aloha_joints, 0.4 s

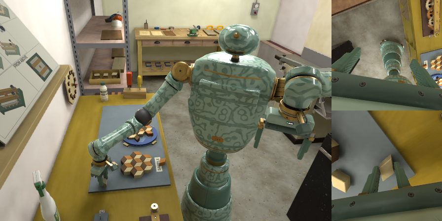R joints 30 29 0 58 61 -110 -74, 463 -481 42, 0 0 -100, 100 7 0, 32. L joints 129 32 -109 80 161 -120 86, 481 200 502, 0 0 -100, 0 -100 0, 110. Torso joints 480. Base. Camera 1087 69 935, -80 -30 -52, -37 93 4
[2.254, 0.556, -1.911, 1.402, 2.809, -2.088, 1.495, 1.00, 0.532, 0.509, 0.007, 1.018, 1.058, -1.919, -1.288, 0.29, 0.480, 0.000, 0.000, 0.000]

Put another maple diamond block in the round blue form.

[2.254, 0.555, -1.911, 1.401, 2.809, -2.088, 1.495, 1.00, 0.528, 0.507, 0.007, 1.023, 1.057, -1.919, -1.285, 0.19, 0.480, 0.000, 0.000, 0.000]
